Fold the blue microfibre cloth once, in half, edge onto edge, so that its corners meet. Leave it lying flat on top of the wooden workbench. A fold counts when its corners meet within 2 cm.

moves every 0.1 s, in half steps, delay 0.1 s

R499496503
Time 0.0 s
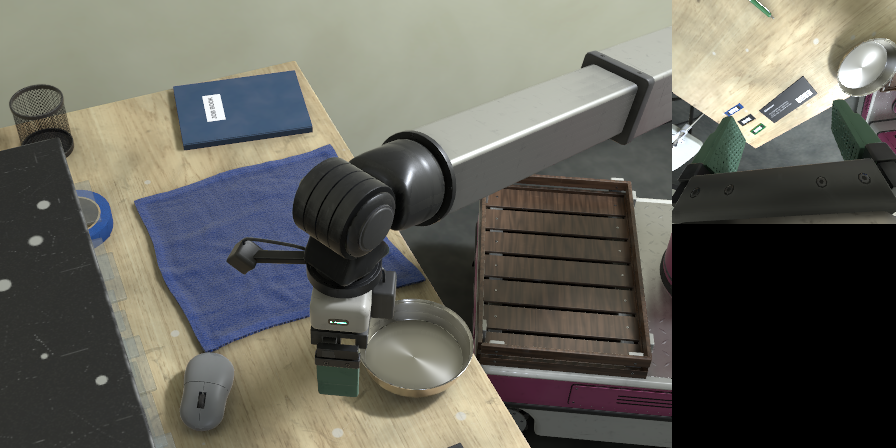C544 R498710420499600500512500599094e515669437

R502500515500498500500
R507506533500496500500
R513516562500494500500
R520524587500490500500
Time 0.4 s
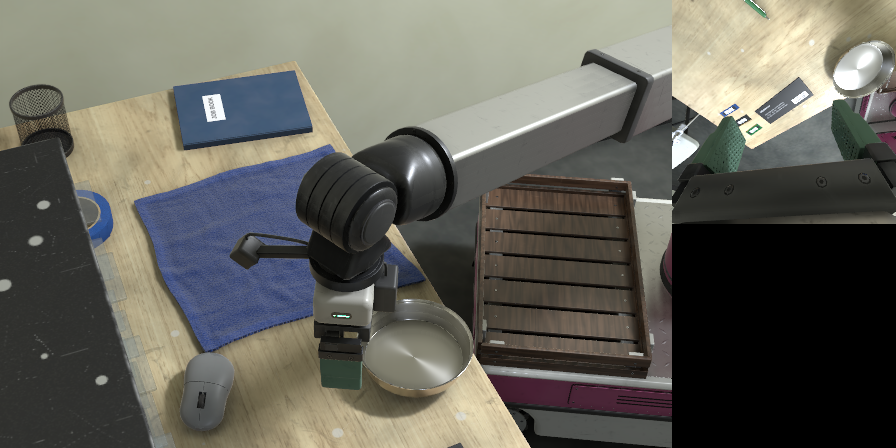C544 R499712424499600500510500600094e516670440

R523528604500488500500
R523530608500486500500
R523530608500486500500
R522530609500488500500
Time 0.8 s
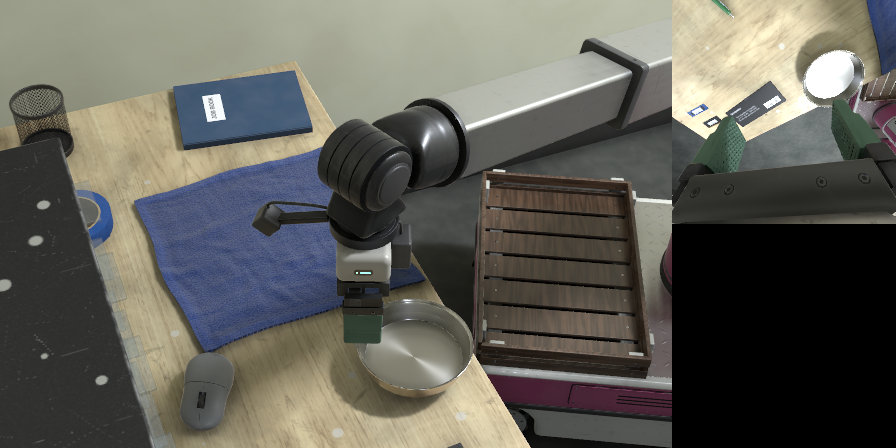C544 R504718445499600500501500600094e521676459

R522530609499488498500
R523530608499488498500
R523530608500486500500
R523532608501486502500
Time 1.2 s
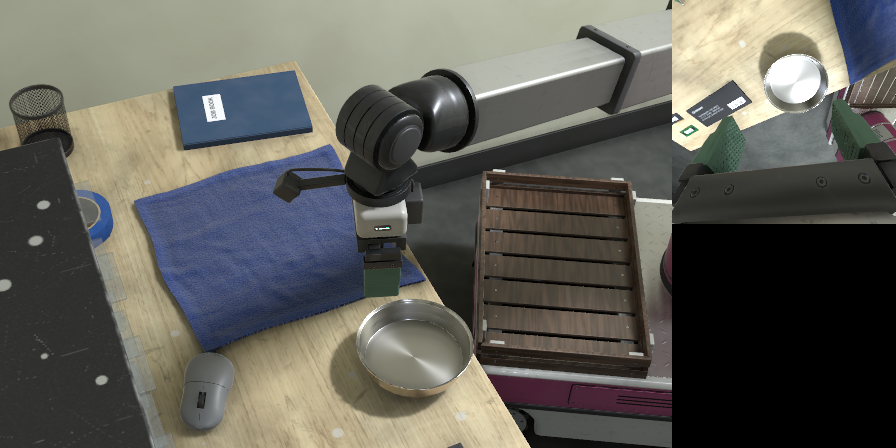C544 R510726469500600499491501600094e528684485

R522532609500488500500
R523530608502488499500
R522530607502488499500
R522532607500486500500
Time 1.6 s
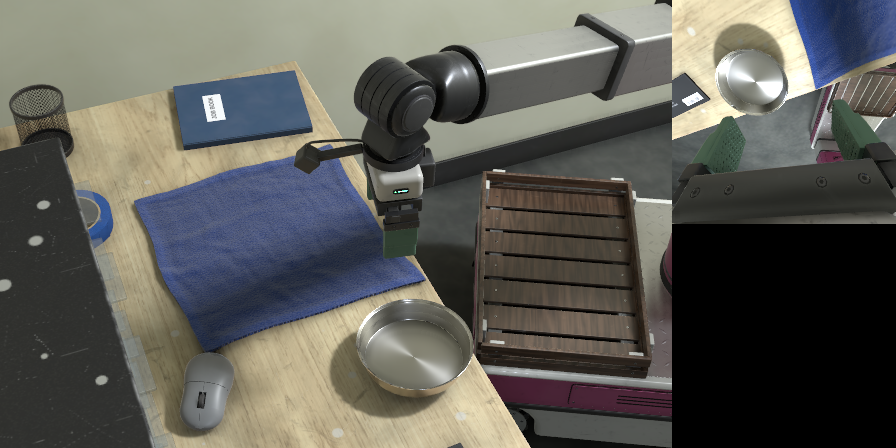C544 R514733491500600500482500598094e534691506

R523532608500486500500
R523530608500488500500
R523530608500488500500
R524530605500488500500
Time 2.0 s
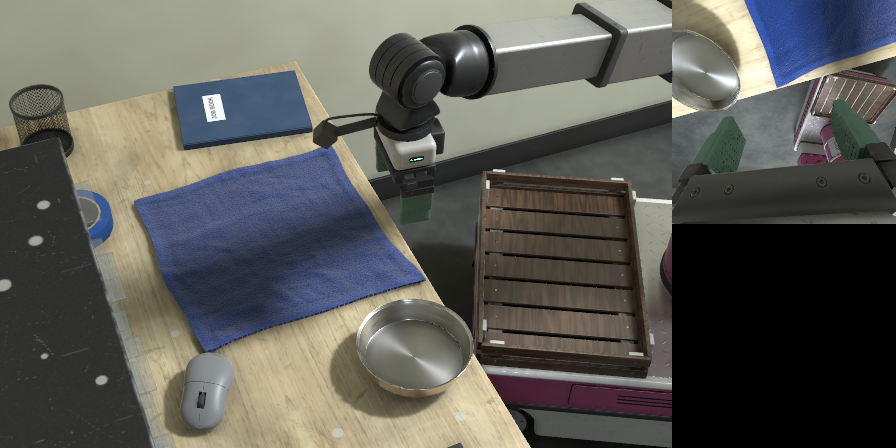C544 R519740513500600499473501596094e539698526

R519524590502490499500
R513516565502492499500
R506508539
R503502517500498500500
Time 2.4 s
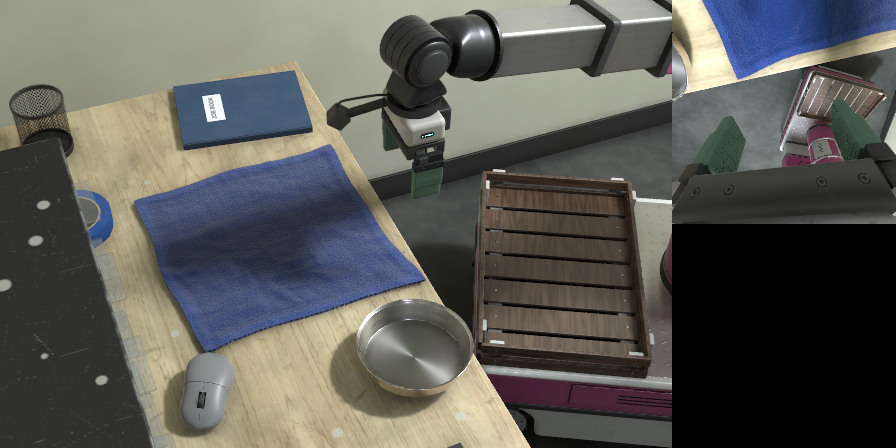C544 R522744527500600500467500594094e543702539

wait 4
R499496503
hold
R499496503
hold
hold
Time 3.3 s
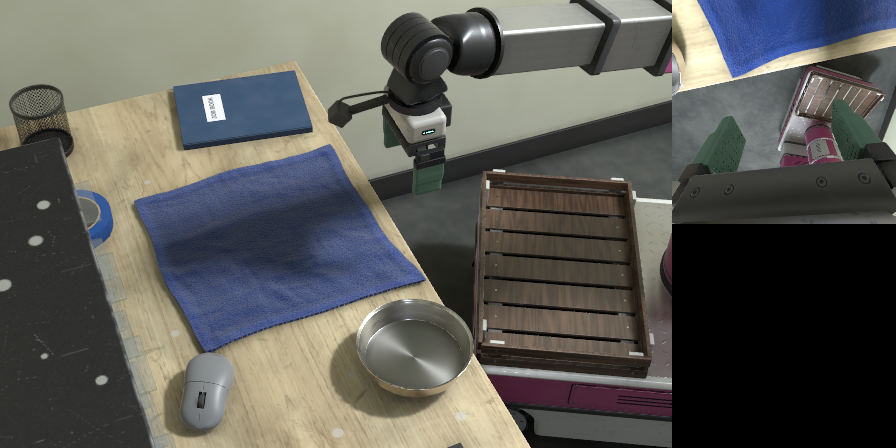C544 R522744528500600500467500594094e543702540

R498498501500500500494
R488506489
R473516472500498500483
R453528452
R439536437500496500487
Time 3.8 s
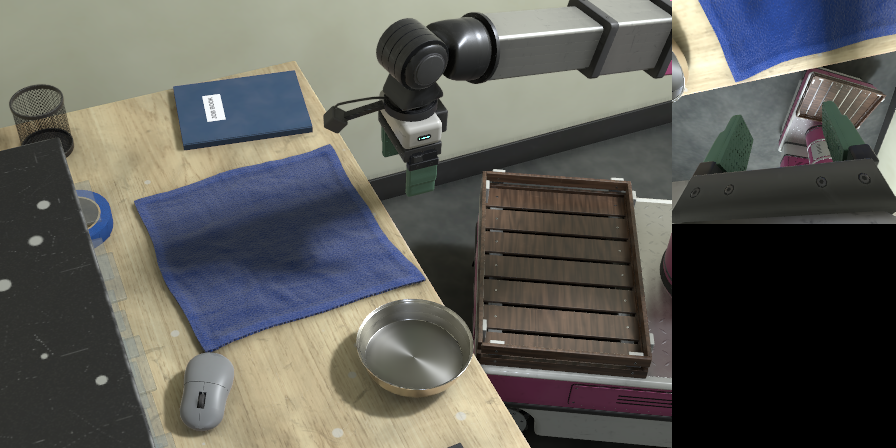C544 R520746525500600500466500594075e541703537

R431540428
R428540427498496501487
R428542427498496501500
R431542428500496500487
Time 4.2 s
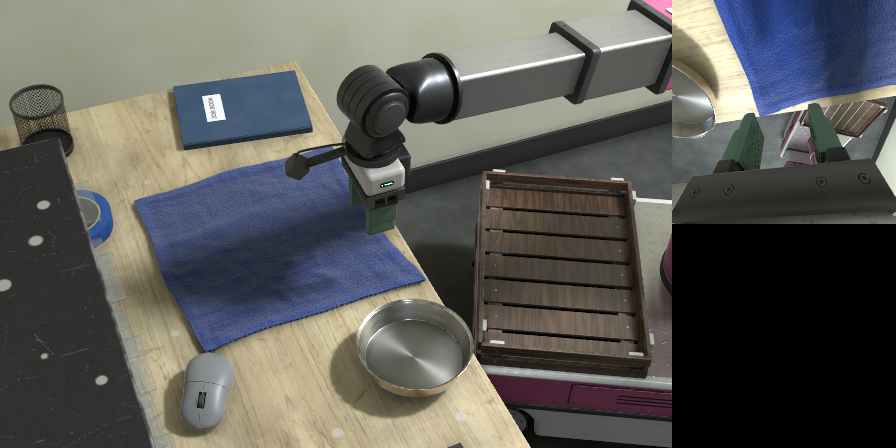C544 R506754511500600500464500593049e527710523

R432542430500496500500
R434538433498496501495
R448530448
R466518465500498500500
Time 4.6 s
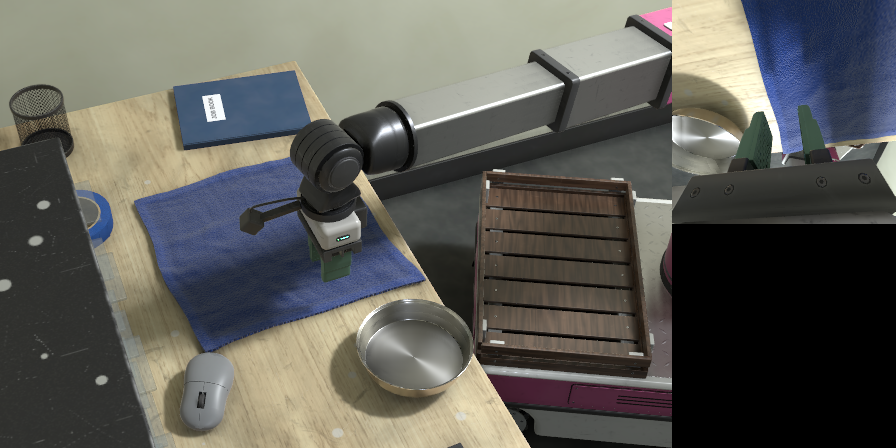C544 R492763496500600500461500592031e513718509

R483506485
hold
hold
hold
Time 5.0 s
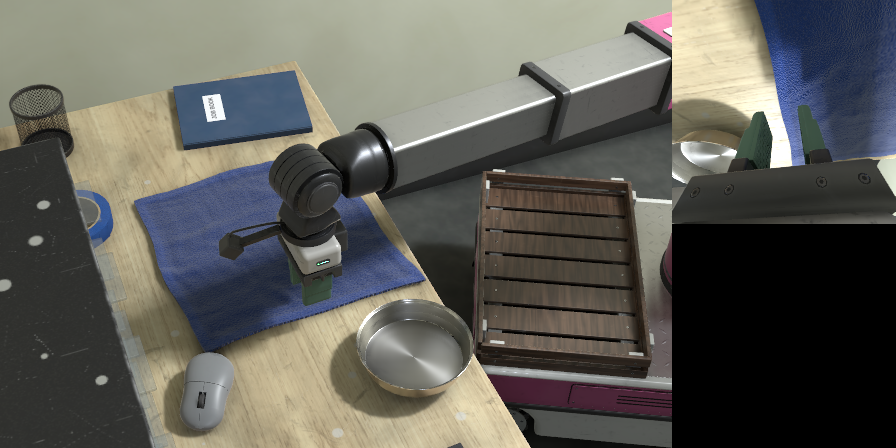C544 R488766491500600500461500592031e508721504

R501518502
R501538502
R501548502
R501542502
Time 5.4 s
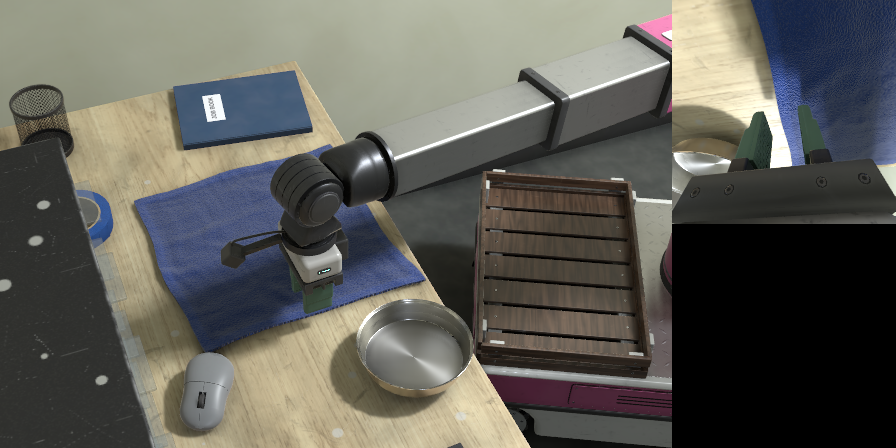C544 R488771491500600500461500592031e509724504

R498532501
R498522501
R499510503
R501502502
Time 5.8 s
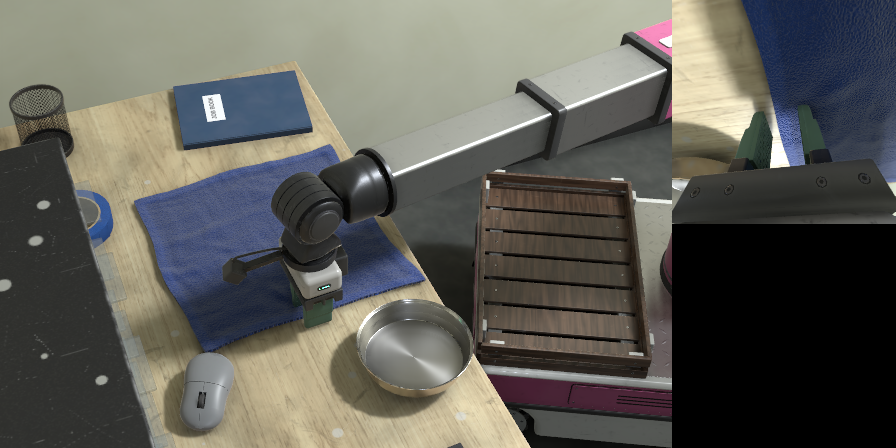C544 R488777491500600500461500592031e509731504

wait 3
R499500503499500498492
R499500506
R498500508497500499485
R496500509
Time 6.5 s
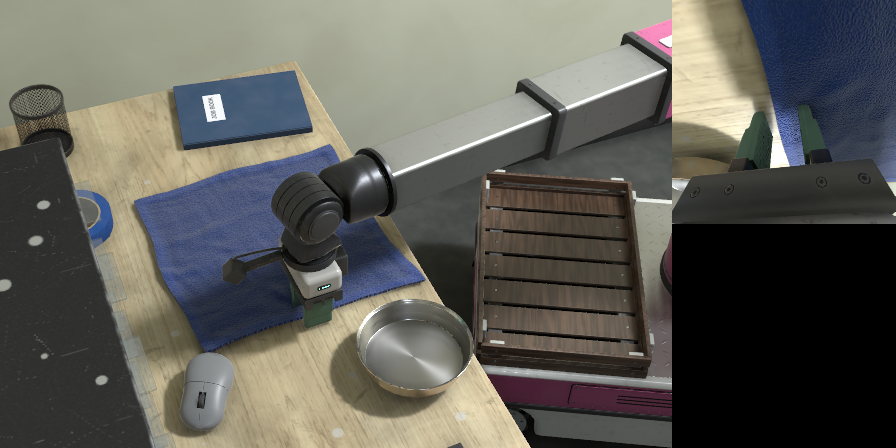C544 R488777491500600500461500592018e509731505

R496500509500500500492
R496500509
R496500509500500500495
R498500511
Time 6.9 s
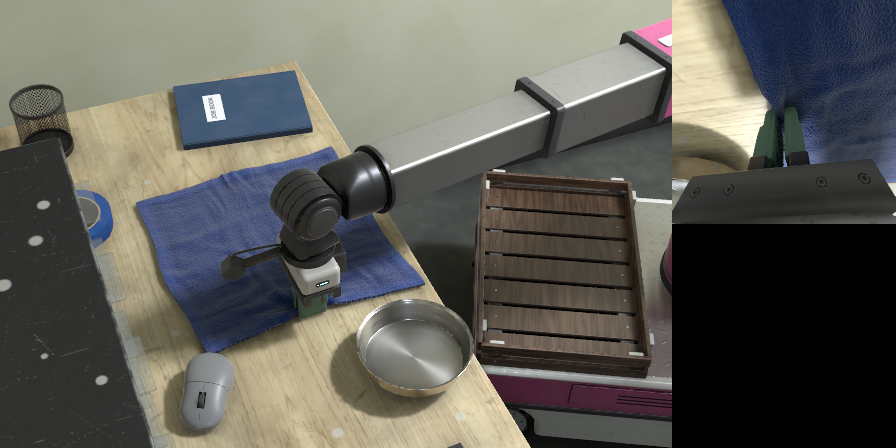C544 R487777492500600500461500592004e508731506

R498500511
R498500508
R497498507
R496482509
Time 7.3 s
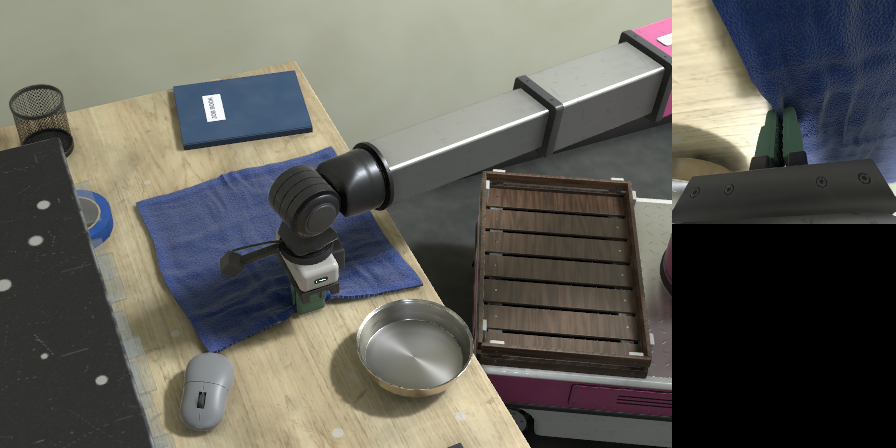C544 R487777494500600500461500592004e508731507

R495464515
R490438525
R485424536
R479418546
